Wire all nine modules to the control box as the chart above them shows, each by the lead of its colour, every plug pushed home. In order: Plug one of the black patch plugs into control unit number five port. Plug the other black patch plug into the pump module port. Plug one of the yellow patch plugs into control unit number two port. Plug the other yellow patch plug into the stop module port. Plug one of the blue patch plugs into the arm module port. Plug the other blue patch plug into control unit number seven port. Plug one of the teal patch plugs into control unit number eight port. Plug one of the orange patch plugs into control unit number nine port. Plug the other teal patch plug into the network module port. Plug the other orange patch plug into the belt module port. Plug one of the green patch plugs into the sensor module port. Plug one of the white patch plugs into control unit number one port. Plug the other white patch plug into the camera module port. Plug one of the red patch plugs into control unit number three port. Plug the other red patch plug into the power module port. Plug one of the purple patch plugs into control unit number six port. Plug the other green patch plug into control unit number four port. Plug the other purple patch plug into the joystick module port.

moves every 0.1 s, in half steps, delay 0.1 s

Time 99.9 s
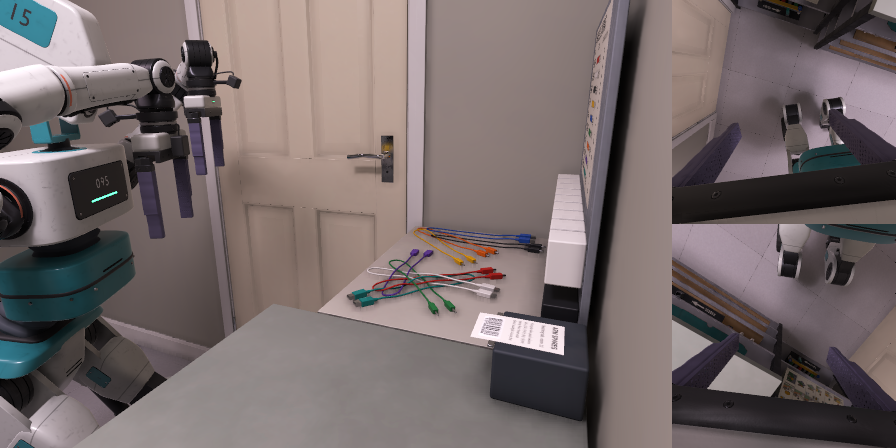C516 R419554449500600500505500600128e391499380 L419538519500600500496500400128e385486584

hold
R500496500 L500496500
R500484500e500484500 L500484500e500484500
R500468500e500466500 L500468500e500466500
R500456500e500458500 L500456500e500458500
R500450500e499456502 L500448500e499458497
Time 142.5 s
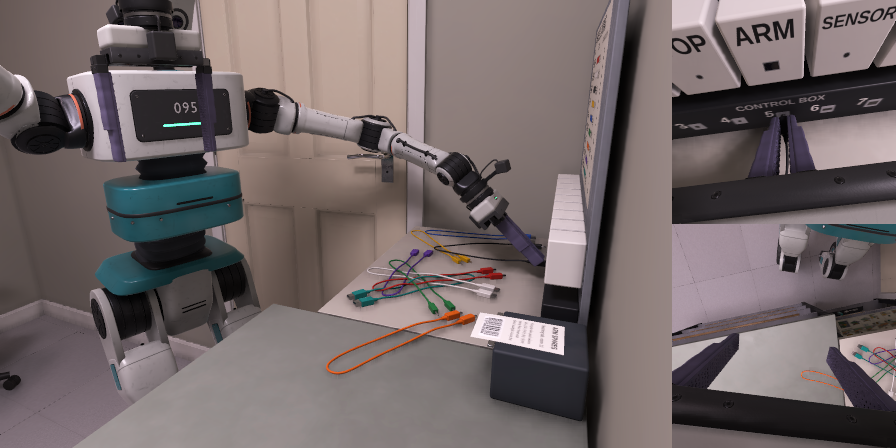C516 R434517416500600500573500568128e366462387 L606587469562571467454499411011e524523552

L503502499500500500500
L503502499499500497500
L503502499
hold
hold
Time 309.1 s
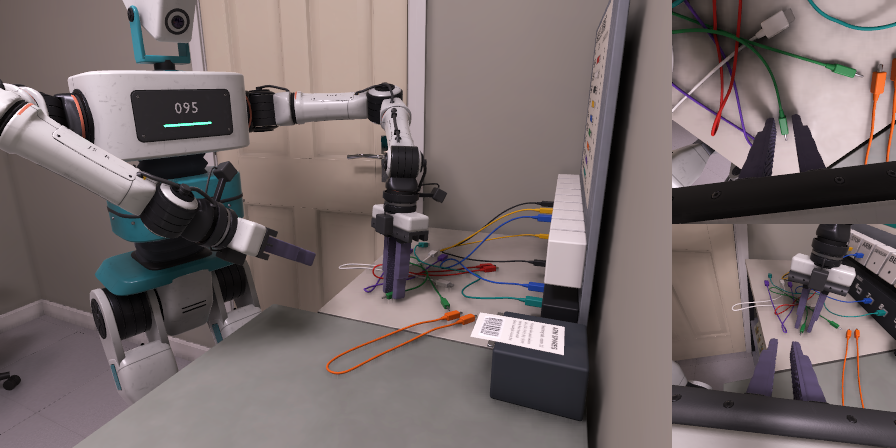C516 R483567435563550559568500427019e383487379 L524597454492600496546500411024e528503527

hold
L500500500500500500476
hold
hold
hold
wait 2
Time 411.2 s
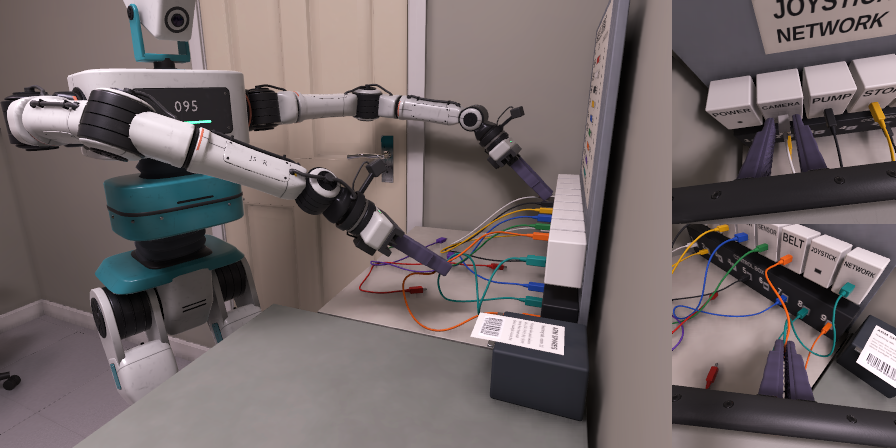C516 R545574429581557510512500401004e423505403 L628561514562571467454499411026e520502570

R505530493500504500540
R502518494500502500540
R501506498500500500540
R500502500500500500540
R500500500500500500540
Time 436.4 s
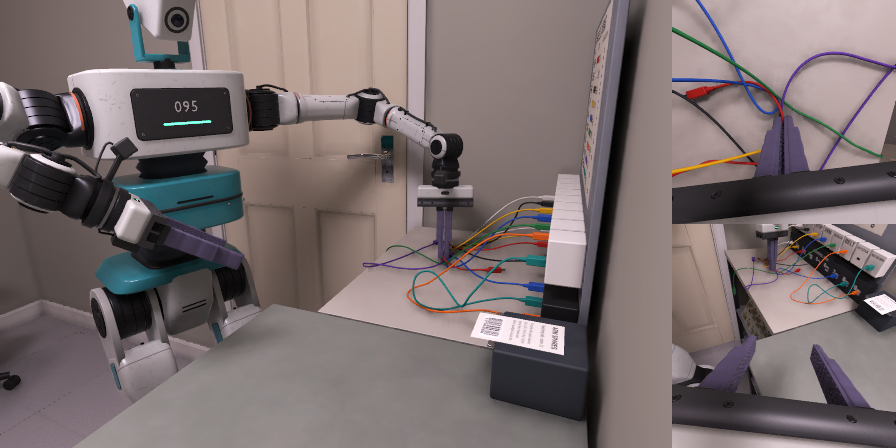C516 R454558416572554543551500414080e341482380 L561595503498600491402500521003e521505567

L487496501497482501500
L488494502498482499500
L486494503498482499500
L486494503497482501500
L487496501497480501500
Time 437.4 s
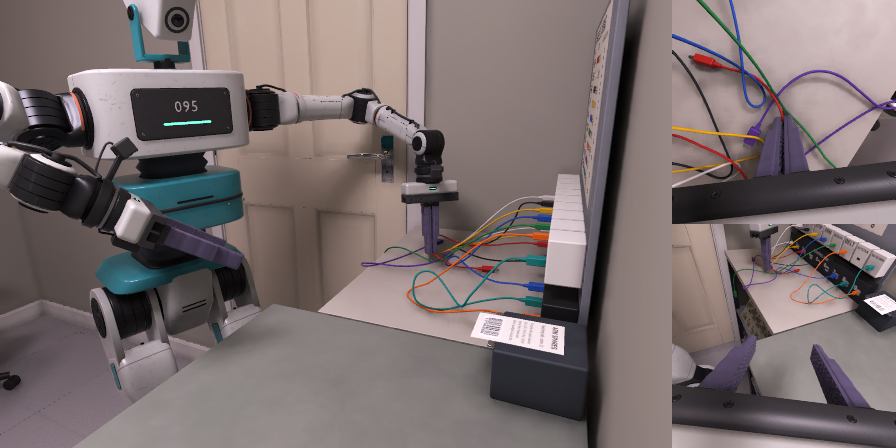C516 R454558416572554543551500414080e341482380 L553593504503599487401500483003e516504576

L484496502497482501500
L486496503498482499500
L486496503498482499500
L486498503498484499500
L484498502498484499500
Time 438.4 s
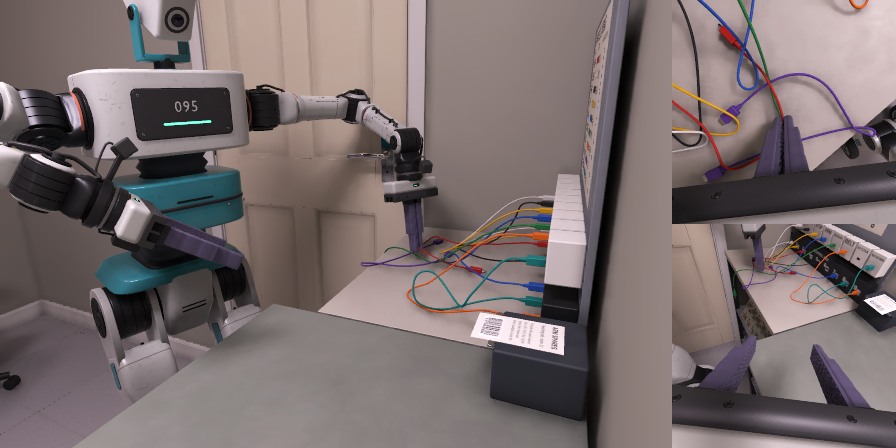C516 R454558416572554543551500414080e341482380 L545591506509599485412501453003e512505582

L481498503498482499500
L483498504498484499500
L483498504498484499500
L482498501498482499500
L482498501498482499500
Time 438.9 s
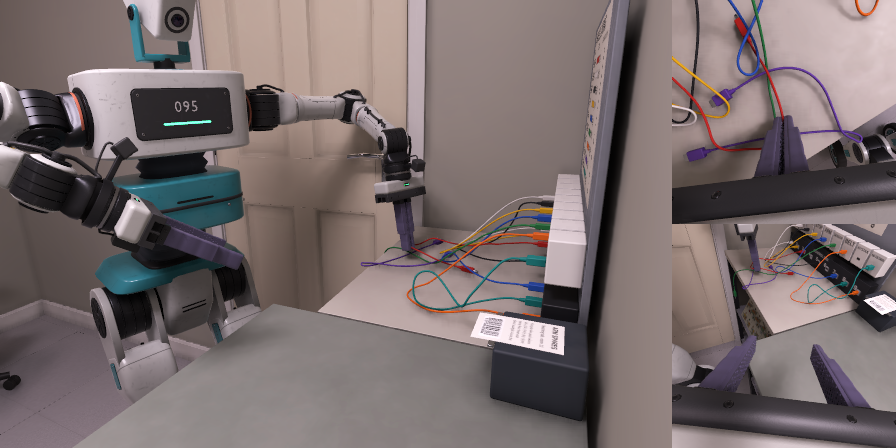C516 R454558416572554543551500414080e341482380 L540591507512598485421500439003e509505585

L481498503498484499500
L483498504500484500500
L486500503499486502500
L491500501500492500500
hold
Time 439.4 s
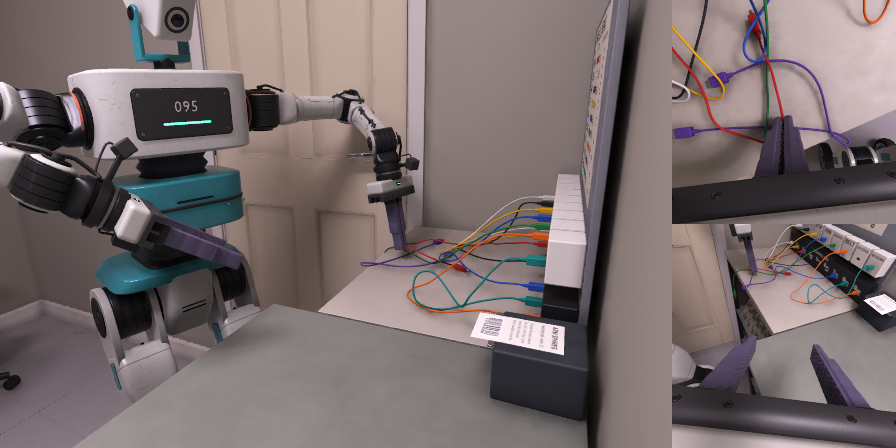C516 R454558416572554543551500414080e341482380 L536590507515598486431500428003e508505587

hold
hold
L500500500498500499519
hold
hold
hold
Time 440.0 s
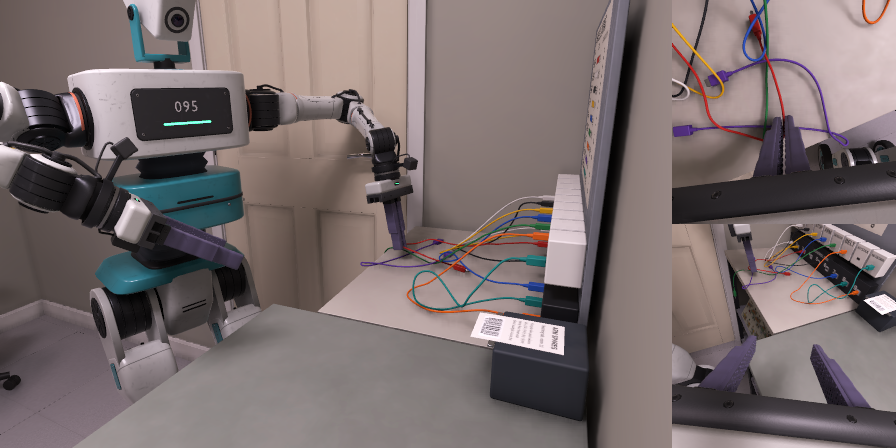C516 R454558416572554543551500414080e341482380 L535590507515598485431500427015e507505587

L506500496500498500500
L520498489496494494500
L530498480491490490500
L534496475490488487500
L537496474490488487500
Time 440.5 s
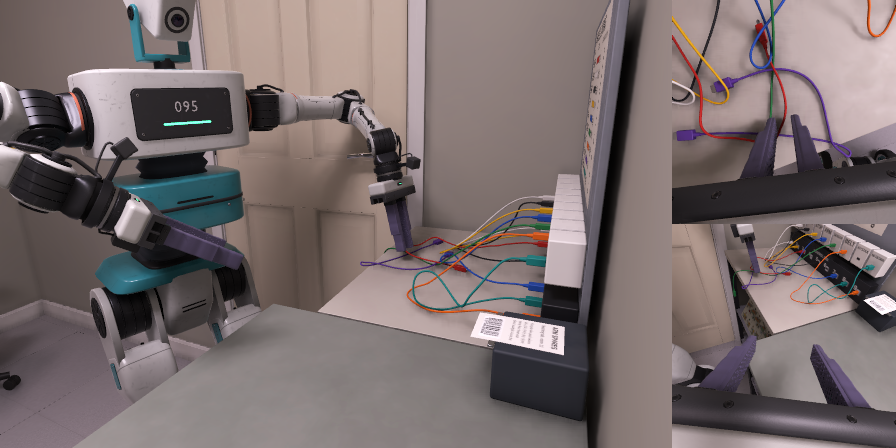C516 R454558416572554543551500414080e341482380 L539590505520597483435500424022e508505586

L538496472490488487500
L536496476490488487500
L533496479492490488500
L524496484493492491500
L513498490
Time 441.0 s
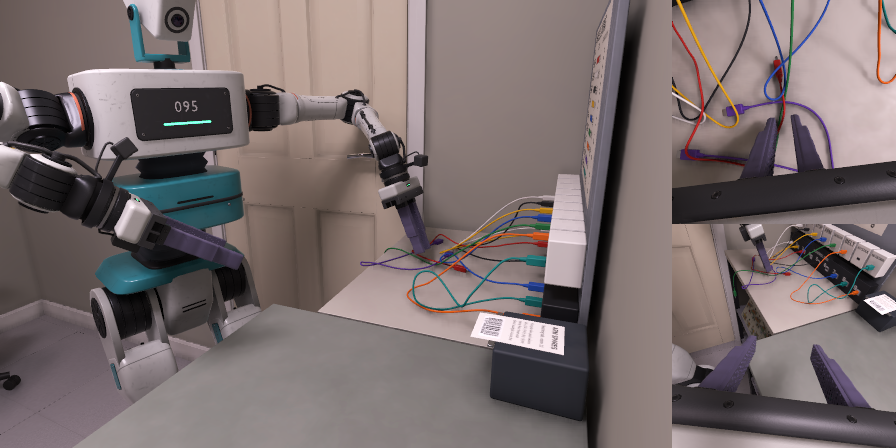C516 R454558416572554543551500414080e341482380 L549589497534591478444500417022e511505583

hold
hold
hold
L499502502503506503500
L499504502506514507497
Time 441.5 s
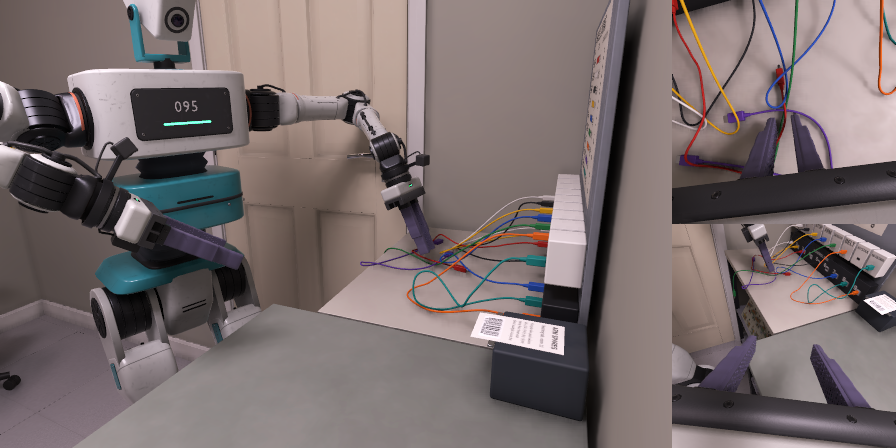C516 R454558416572554543551500414080e341482380 L550589497535591477445500416022e512505582

L500506500507518509500
L498506499509518510500
L499506502509518510500
L499506502509518510500
L499506502509516510500
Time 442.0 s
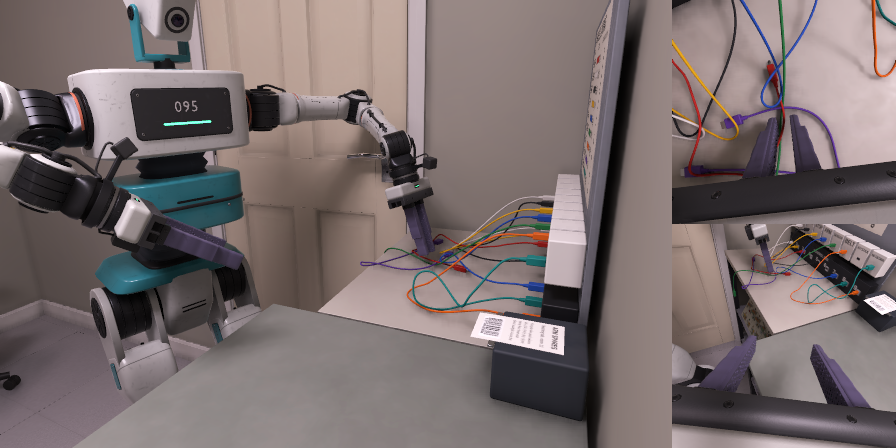C516 R454558416572554543551500414080e341482380 L550590497524595479433501426019e513505580

L499506502510516508496
L499508502510516508500
L500510500508514508500
L500516500506510507500e514496482
L503520499505508504500e514496482
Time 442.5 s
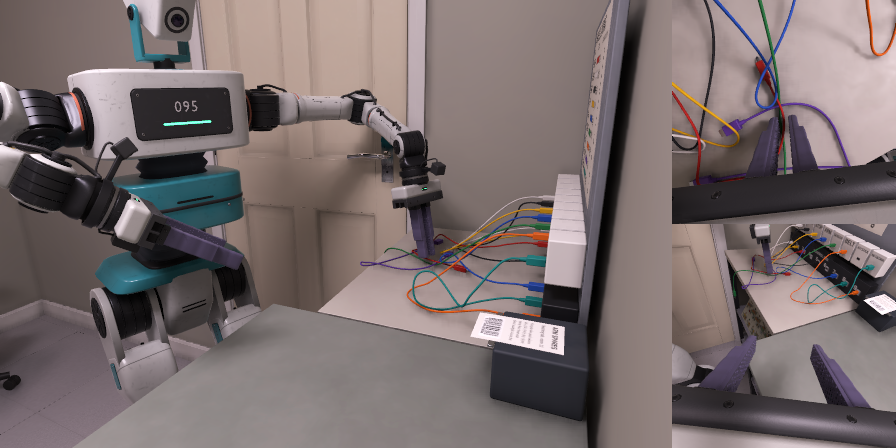C516 R454558416572554543551500414080e341482380 L550592497513598484422500437015e516505576

L503514499e509498489
hold
hold
L500500500500500500485
L500500500
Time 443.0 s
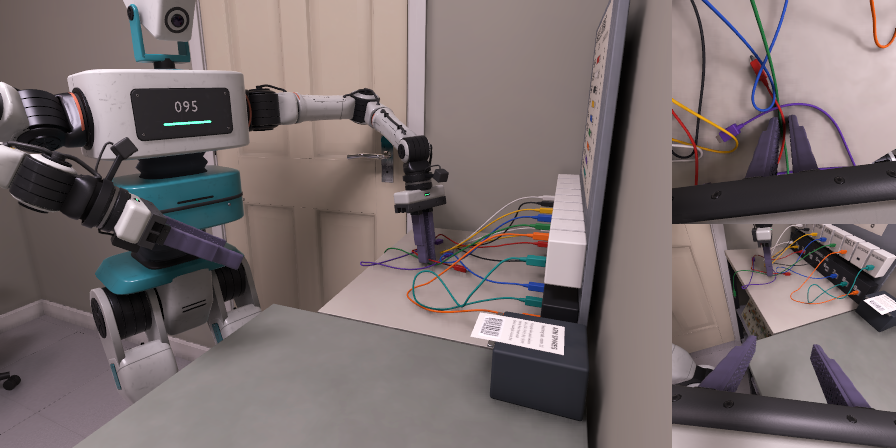C516 R454558416572554543551500414080e341482380 L550595497510598486420500440015e518505573

hold
hold
hold
hold
hold
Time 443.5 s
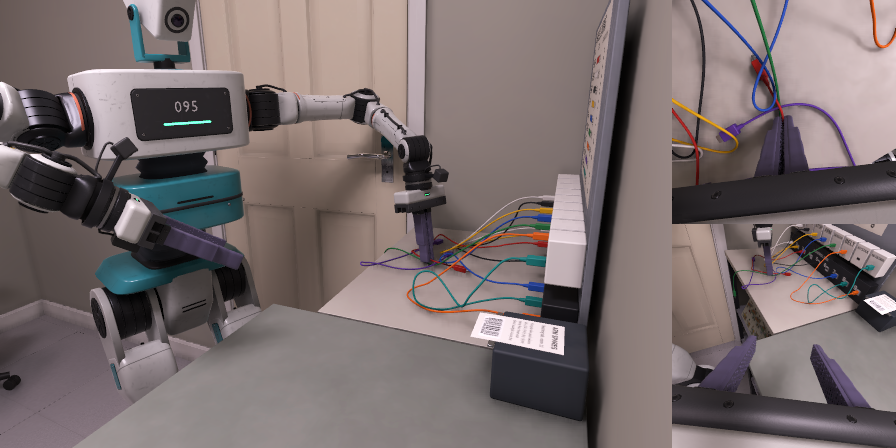C516 R454558416572554543551500414080e341482380 L550595497510598486420500440003e518505573

hold
L494496504500494500500
L488490508498488499500
L485488509499486497500
L485490511499484497500
L485490511498486499500
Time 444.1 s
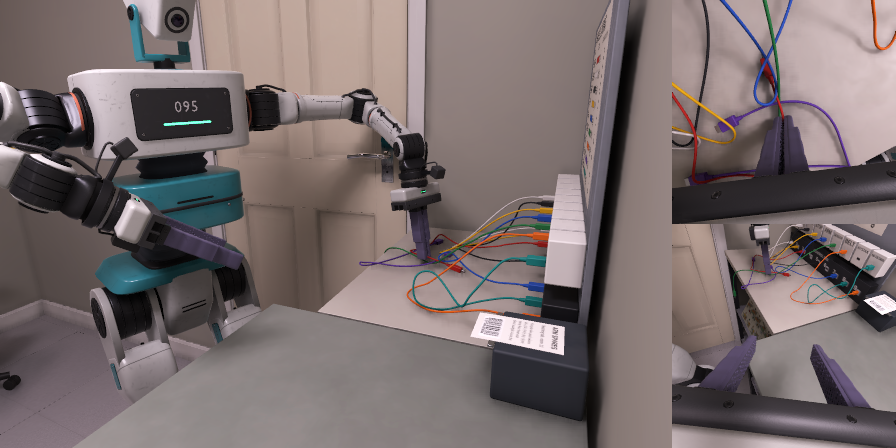C516 R454558416572554543551500414080e341482380 L548594499512598486424500435003e516504576

L485488511498486499500
L485486511498486499500
L481484509498486499500
L478482510498486499500
L476478512499486497500
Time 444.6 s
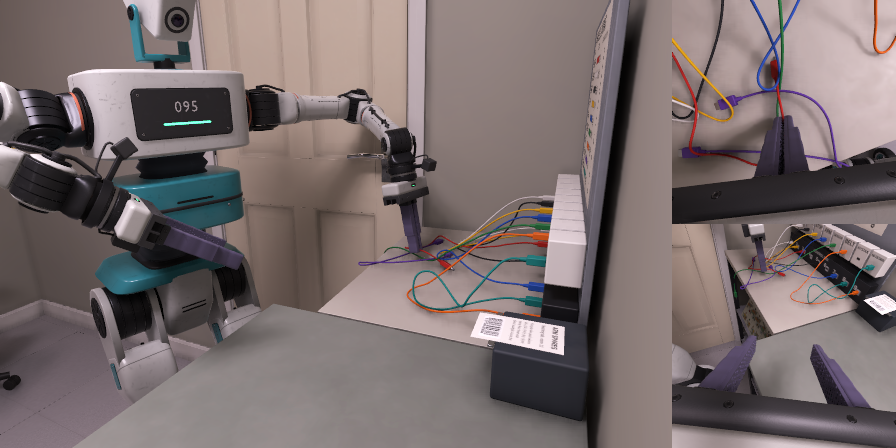C516 R454558416572554543551500414080e341482380 L544590502516598486434500425003e513505581

L473476513499486497500
L473476513499486497500
L473476513498486499500
L476478510500488500500
L486486507500492500500
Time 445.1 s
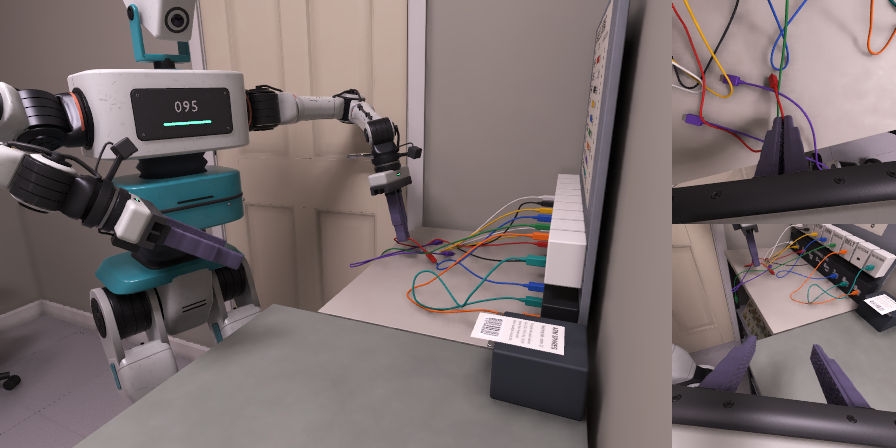C516 R454558416572554543551500414080e341482380 L536583506520597487446500416003e507505587

hold
L500500500
hold
hold
hold
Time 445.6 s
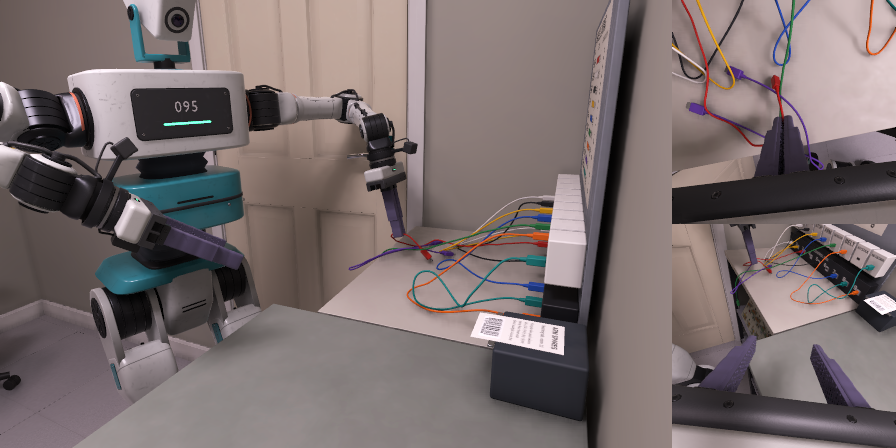C516 R454558416572554543551500414080e341482380 L535582506520597487448500414003e507505587

hold
hold
hold
hold
hold
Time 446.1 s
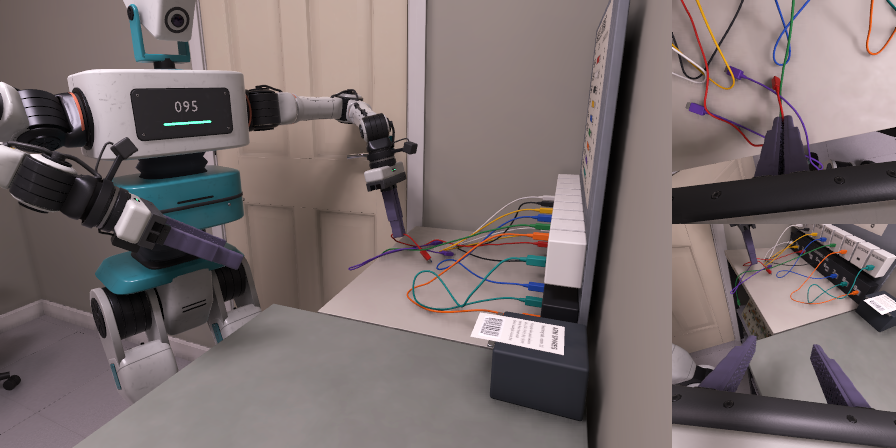C516 R454558416572554543551500414080e341482380 L535582506520597487448500414003e507505587

hold
hold
hold
hold
hold
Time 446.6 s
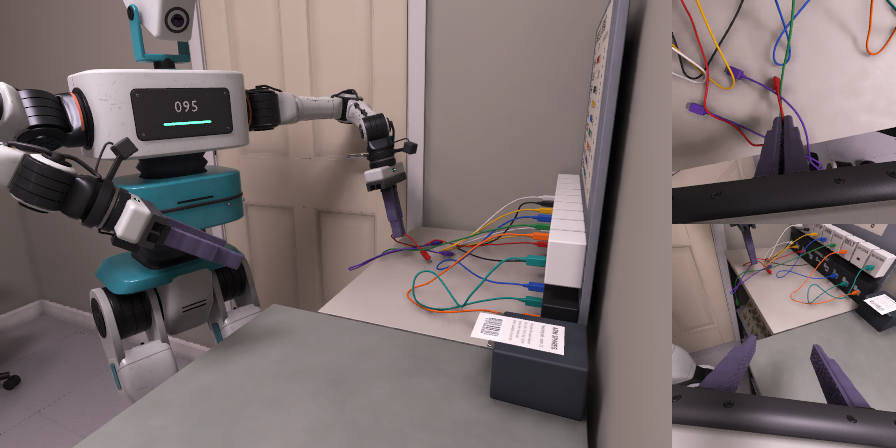C516 R454558416572554543551500414080e341482380 L535582506520597487448500414003e507505587

hold
hold
hold
hold
hold
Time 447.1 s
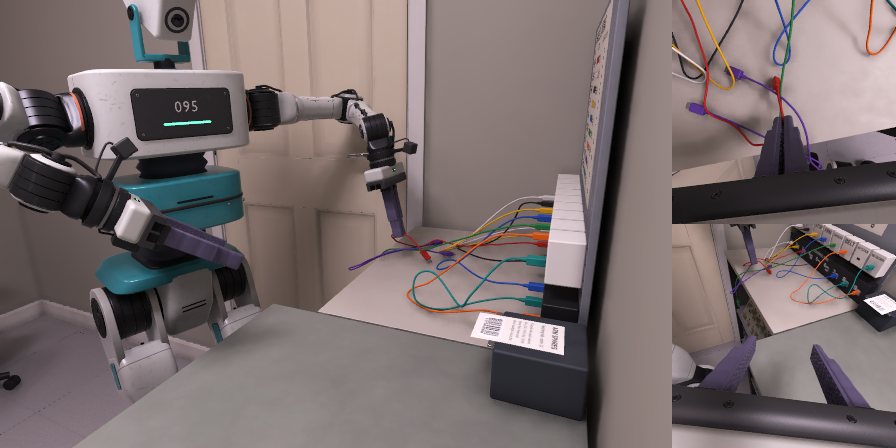C516 R454558416572554543551500414080e341482380 L535582506520597487448500414003e507505587

hold
hold
hold
hold
L500492500500502500500
L501484498
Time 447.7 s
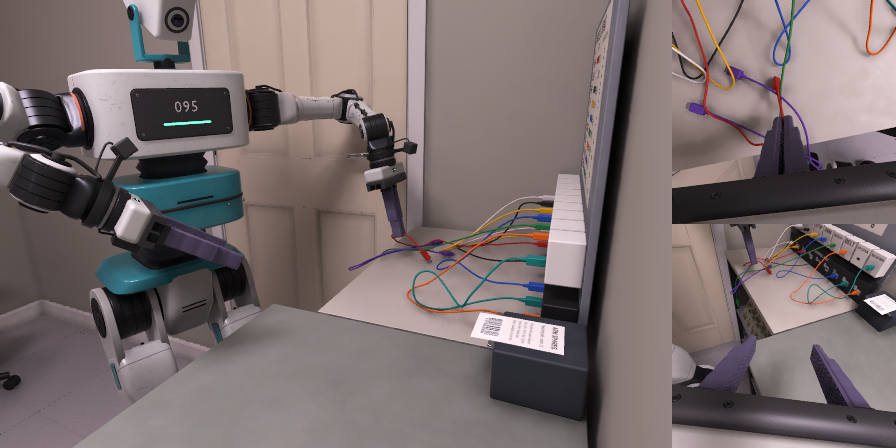C516 R454558416572554543551500414080e341482380 L535582506520597487448500414003e507505587

L502474496500504500500
L502464494500506500500
L504456491500508500500
L501454487500510500500
L501458483500512500500
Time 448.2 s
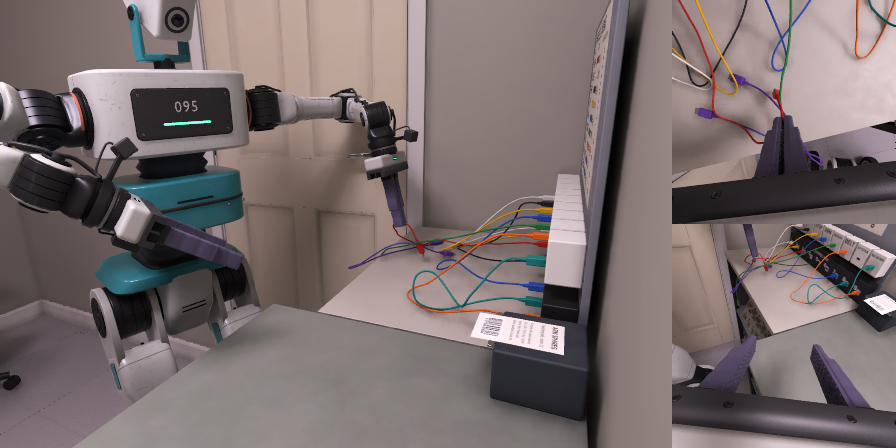C516 R454558416572554543551500414080e341482380 L535573505520597486444500417003e507504588

L498464478500514500500
L496474472500516500500
L493484469500516500500
L491494464500518500500
L488502460500520500500
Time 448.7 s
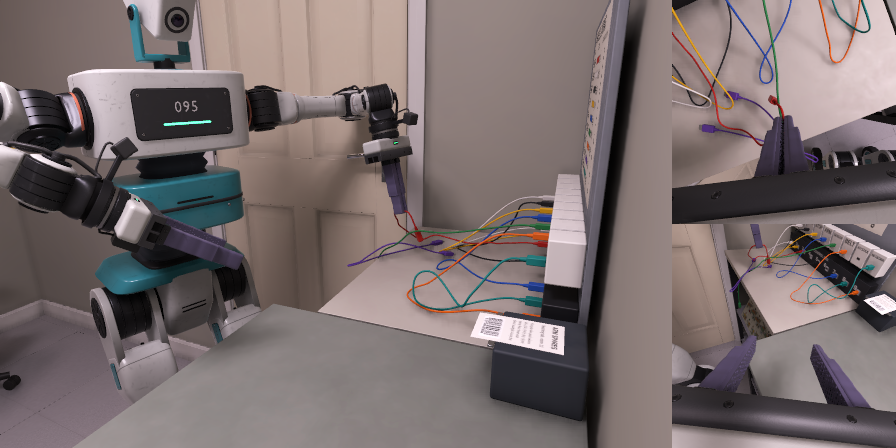C516 R454558416572554543551500414080e341482380 L534565498518597484433500426003e511503583

L487508460500520500500
L487510460498518499500
L487508460498518499500
L487508460500518500500
L489506465500516500500e516490472
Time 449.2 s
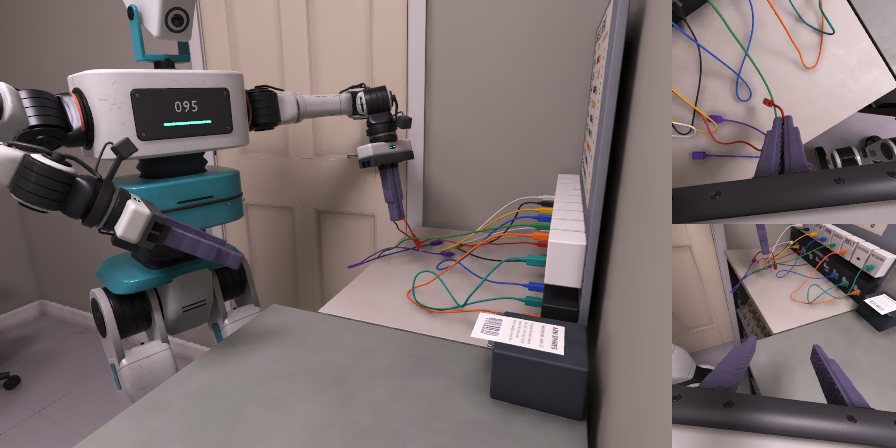C516 R454558416572554543551500414080e341482380 L531566487515597481421500439003e517502575

L490506472500514500500e511490479
L493504480498510499500
L495502487498506499500
L499500493
hold
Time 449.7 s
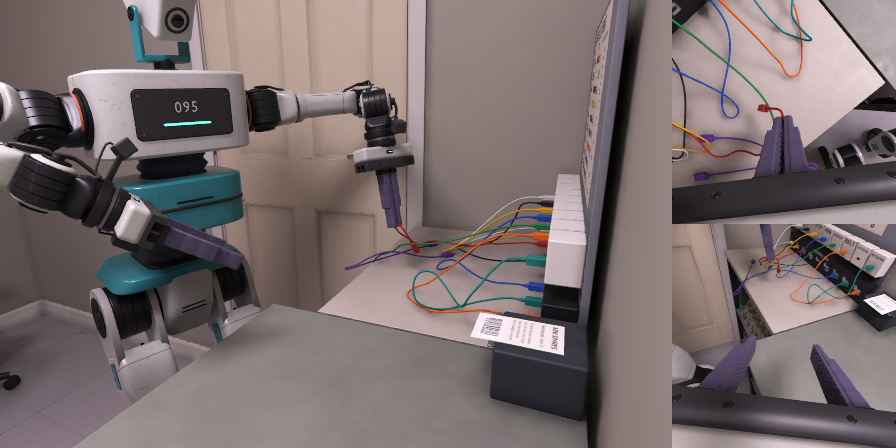C516 R454558416572554543551500414080e341482380 L528568480513597479414500449003e520500570

L500500500
hold
hold
hold
hold
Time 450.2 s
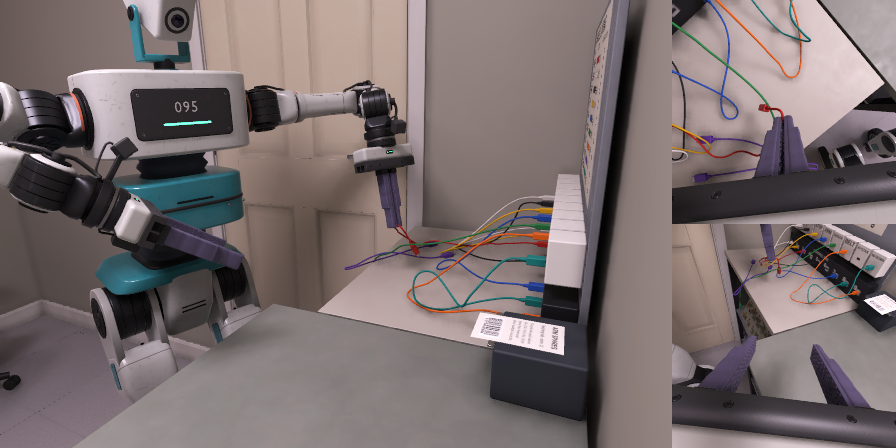C516 R454558416572554543551500414080e341482380 L528568480513597479414500449003e520500569

hold
hold
hold
hold
hold
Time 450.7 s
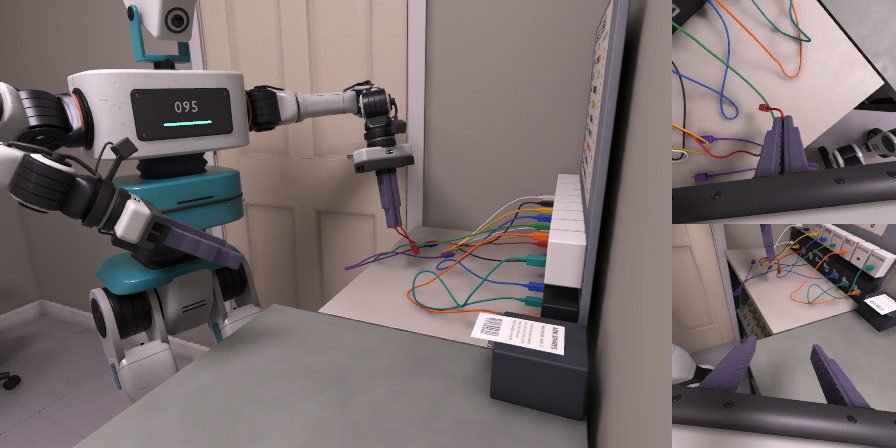C516 R454558416572554543551500414080e341482380 L528568480513597479414500449003e520500569

hold
hold
hold
hold
hold
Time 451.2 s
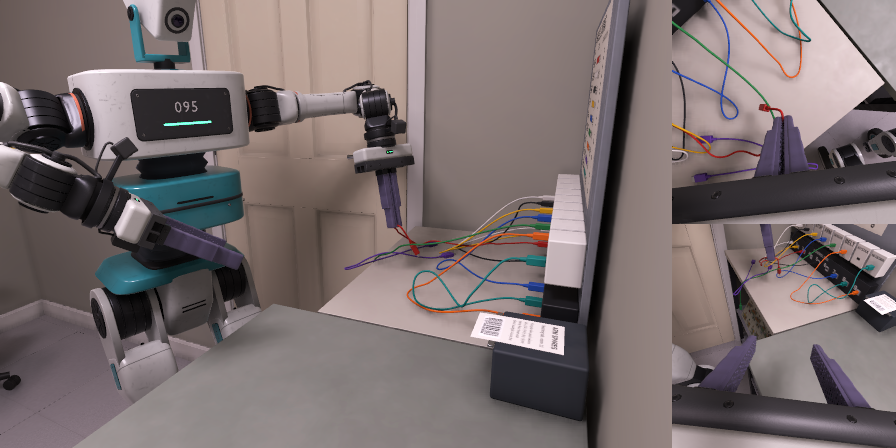C516 R454558416572554543551500414080e341482380 L528568480513597479414500449003e520500569

hold
hold
hold
hold
L504498510502498501500
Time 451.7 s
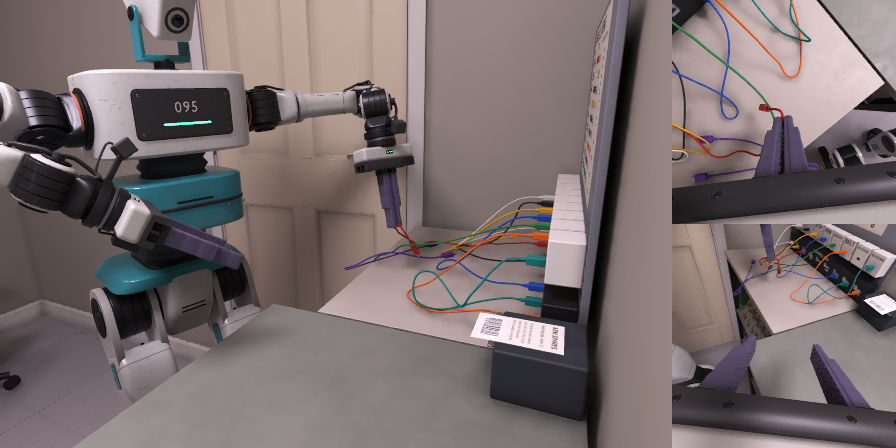C516 R454558416572554543551500414080e341482380 L528568480513597479414500449003e520500569

L512498524502496501500
L519496538500494500500
L523494549500492500500
L526494556500490500500
L528494557500490500500
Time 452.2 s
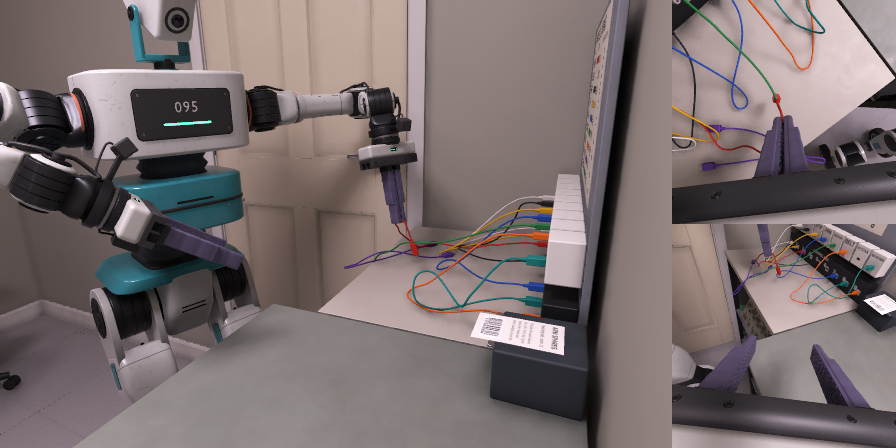C516 R454558416572554543551500414080e341482380 L532567488513597480417500445003e516502576

L527494559500490500500
L527494559500490500500
L525494554500492500500
L523494549502492501500
L519496538503492499500
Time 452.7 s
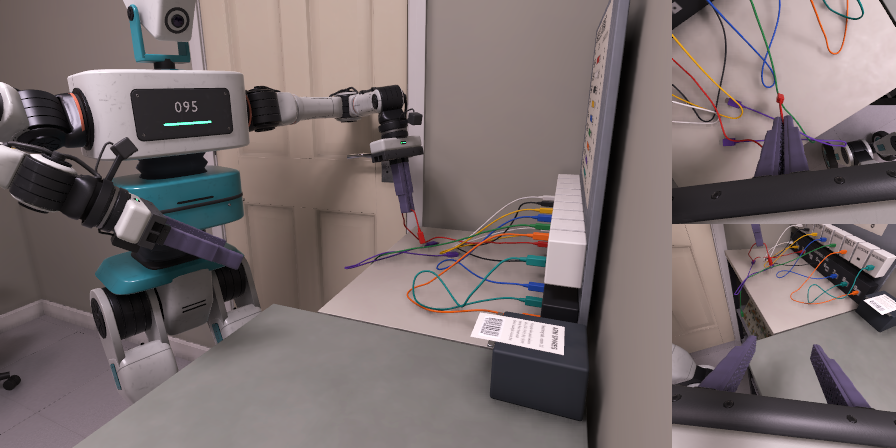C516 R454558416572554543551500414080e341482380 L540565504515597480422499438003e506504588

L513498525
L505498513500498500500
hold
hold
hold
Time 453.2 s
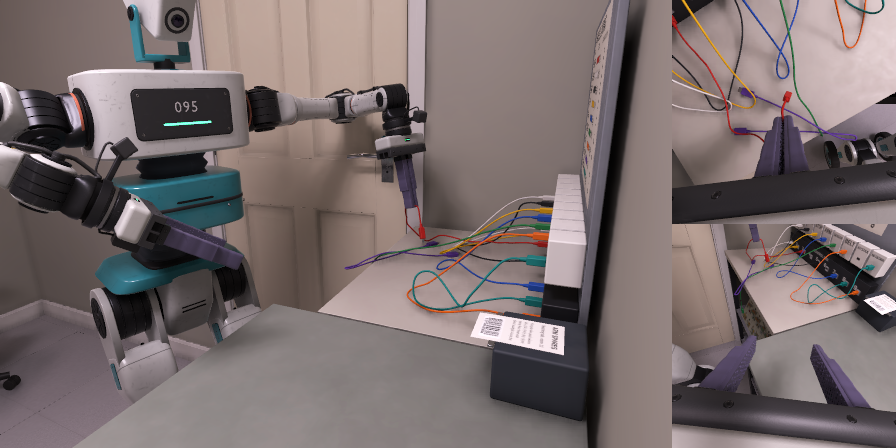C516 R454558416572554543551500414080e341482380 L543565510515597482424500435003e503505591

hold
hold
L501500498
hold
hold
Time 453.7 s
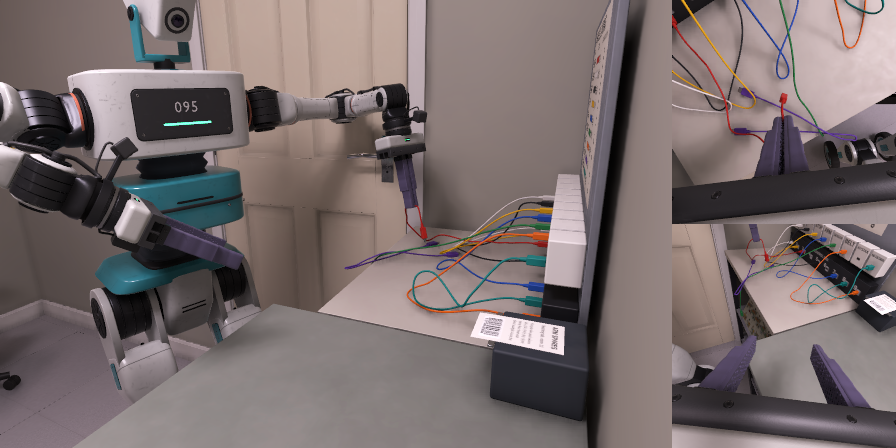C516 R454558416572554543551500414080e341482380 L543565510516597482424500435003e503505591

hold
hold
hold
hold
hold
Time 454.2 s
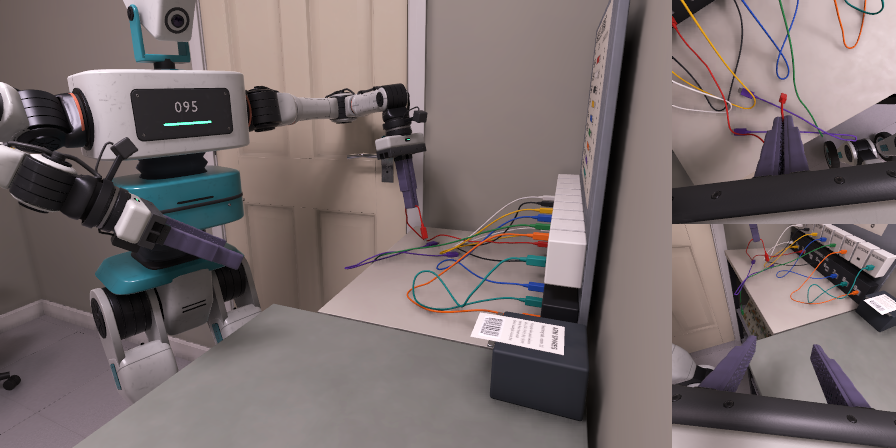C516 R454558416572554543551500414080e341482380 L543565509516597482424500435003e503505591

hold
hold
hold
hold
hold
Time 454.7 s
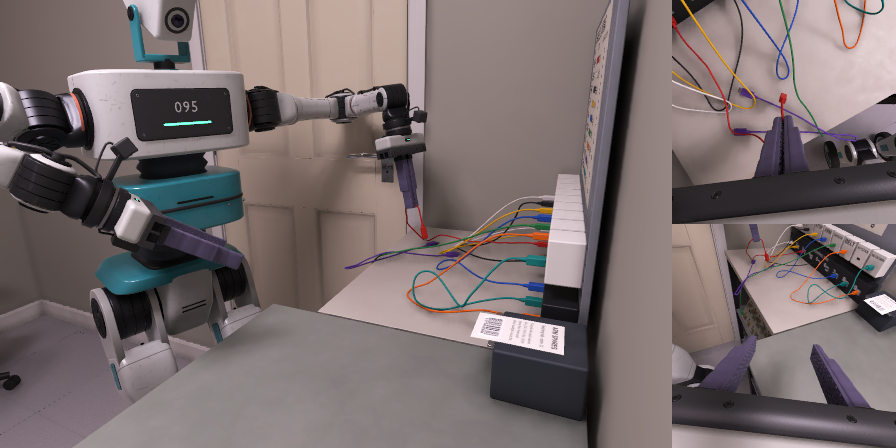C516 R454558416572554543551500414080e341482380 L543565509516597482424500435003e503505591

hold
hold
hold
hold
hold
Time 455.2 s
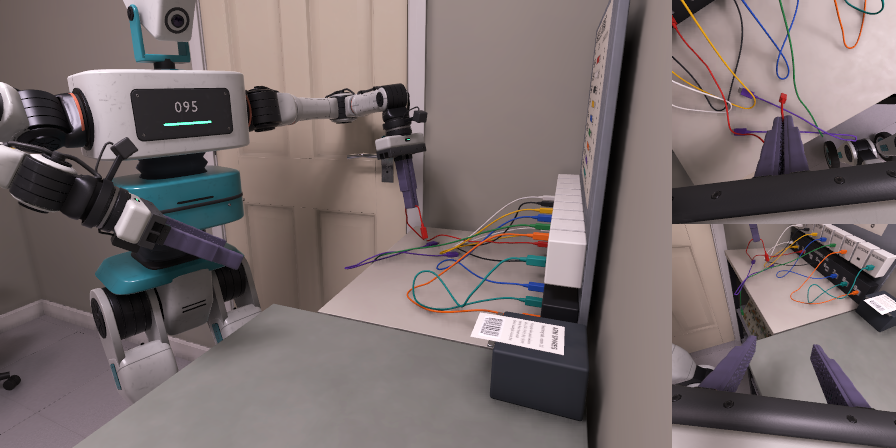C516 R454558416572554543551500414080e341482380 L543565509516597482424500435003e503505591

hold
L500492496
L497484492500502500500
L495478485500504500500
L495474476500504500500
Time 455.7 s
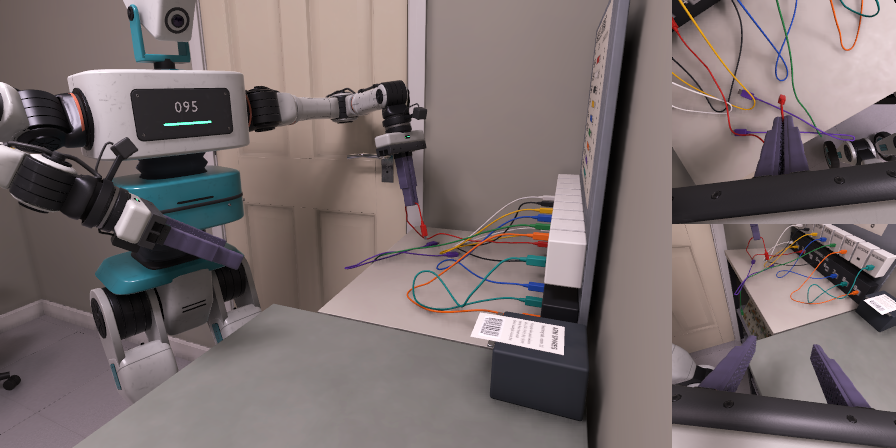C516 R454558416572554543551500414080e341482380 L542562508515597482424500435003e504505590

L492472466500506500500
L488474456500506500500
L485480448500506500500
L483488441500506500500
L482496438500508500500
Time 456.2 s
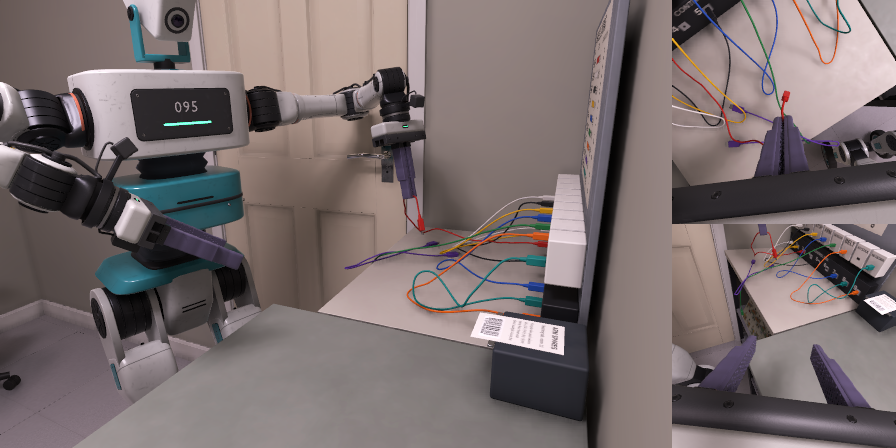C516 R454558416572554543551500414080e341482380 L539556495514597481420500440003e513502580

L482502438498508499500
L483506441498506499500e526482454
L484512446499506502500
L488518452
L492526462500504500500
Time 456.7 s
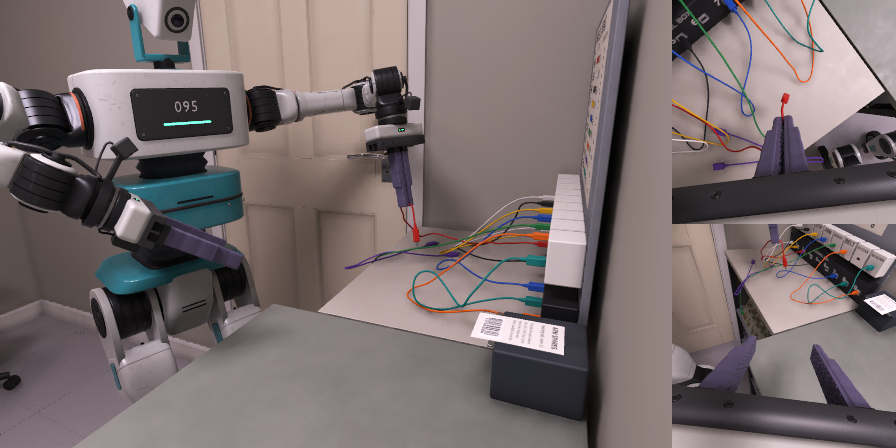C516 R454558416572554543551500414080e341482380 L534557481513597480417500445003e520498570

L495532472
L496536479
L499540487
L499542493
L498540499498500499500
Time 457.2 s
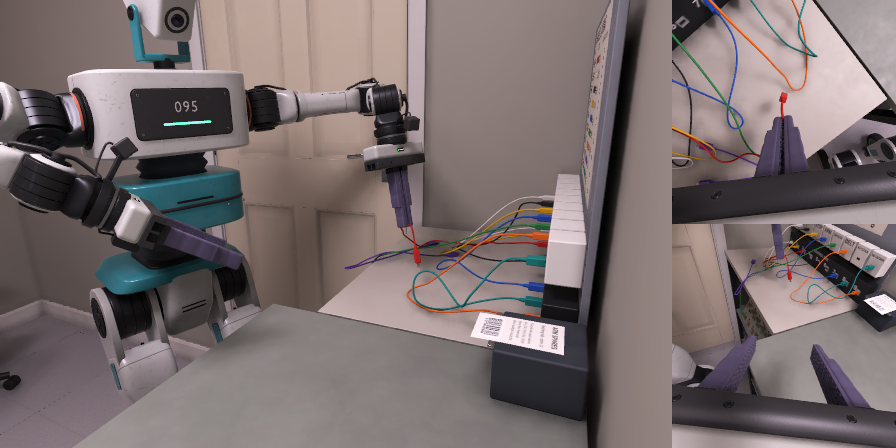C516 R454558416572554543551500414080e341482380 L533567474513597480416500446003e523499563

L496536505
L492532510498500499500
L488530514
L484526522498500499500
L485522526
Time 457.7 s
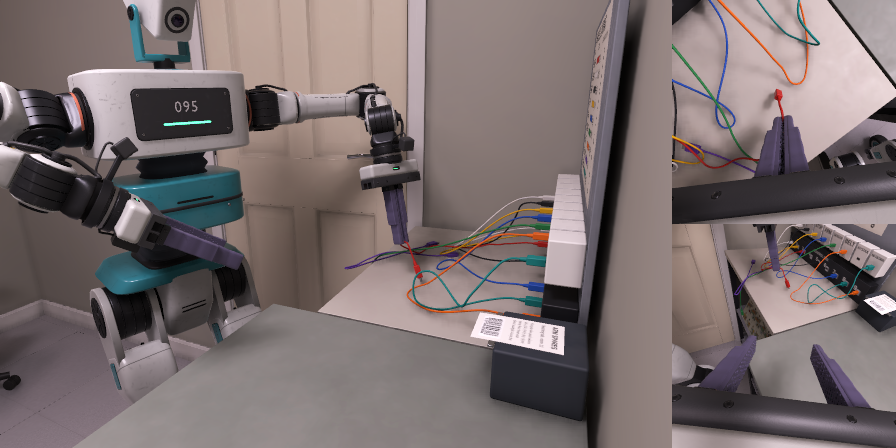C516 R454558416572554543551500414080e341482380 L531577477514597479416500446003e522502565

L484520528498500499500
L482522527496500498500
L482522527496498498500
L483524525496498498500
L484526524497498497500
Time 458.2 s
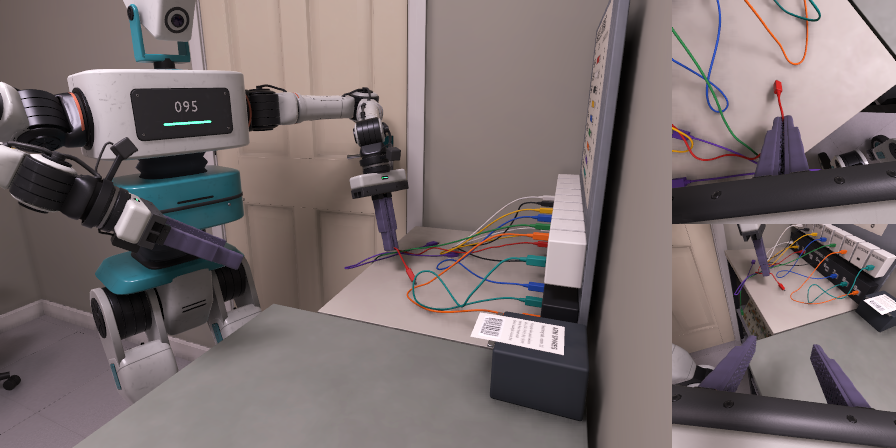C516 R454558416572554543551500414080e341482380 L527583484515596476416500445003e518504574

L484528522495498496500
L487526521495496496500
L487526521494496498500
L486526518494496498500
L489524517495496496500
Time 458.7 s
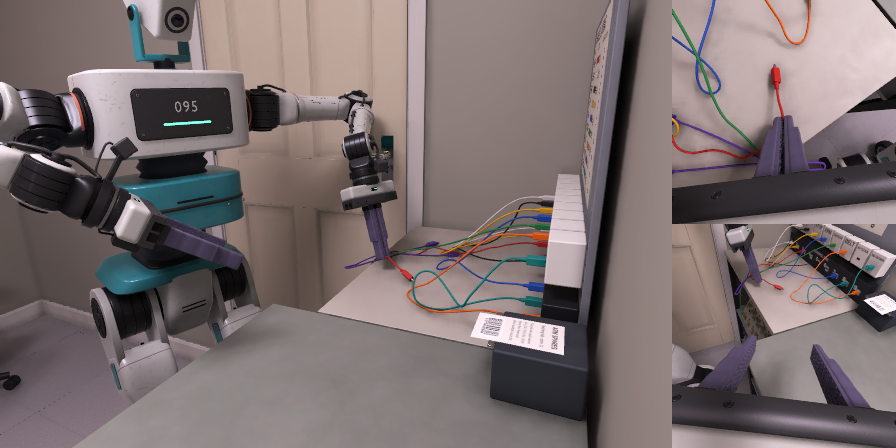C516 R454558416572554543551500414080e341482380 L523590490519594472418500443003e513505580

L490520513497496497500
L493516512
L494512508498498499500
L495508507
L497504503
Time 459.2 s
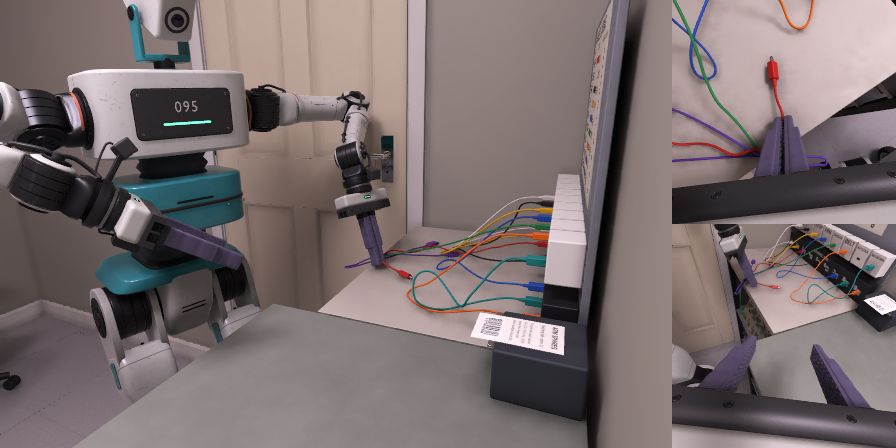C516 R454558416572554543551500414080e341482380 L521595493522593470420500440003e511506584

hold
hold
hold
L500500500500500500525
hold
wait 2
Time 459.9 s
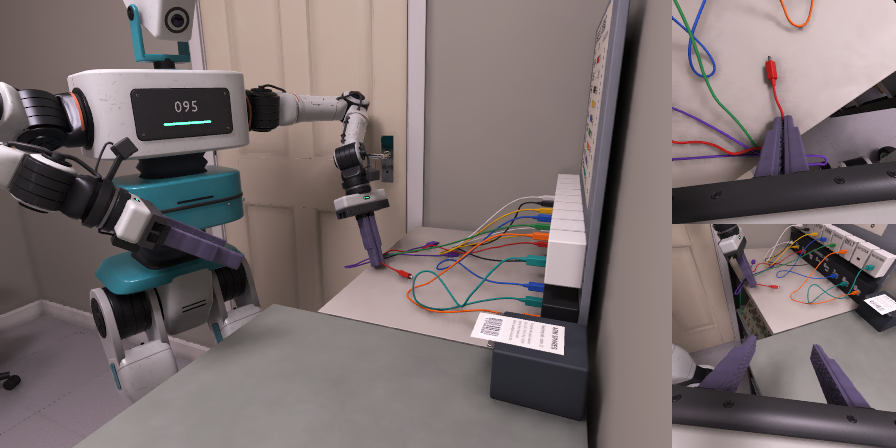C516 R454558416572554543551500414080e341482380 L520595494522593470420500441003e510506584

hold
hold
hold
hold
L503494497497498497500
L508482492492498494500
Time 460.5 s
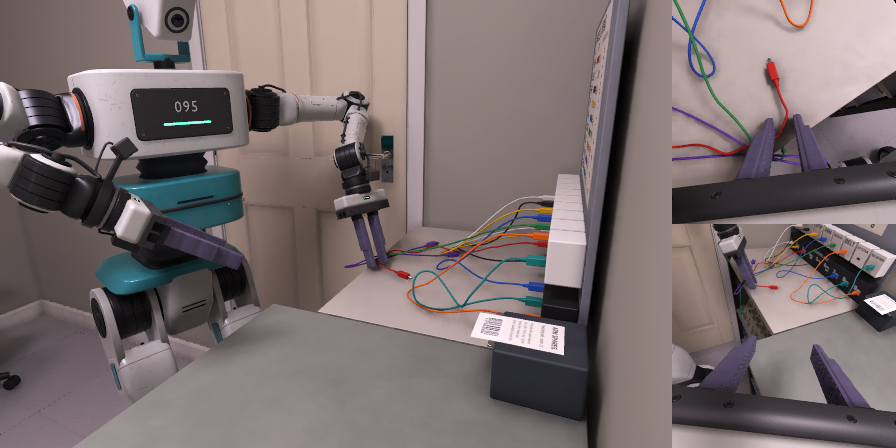C516 R454558416572554543551500414080e341482380 L520595494522593470420500440028e510506584

L511476489487498490500
L512478486486496488500
L515484480486496488500
L521490476482496486500
L522494472480496485500
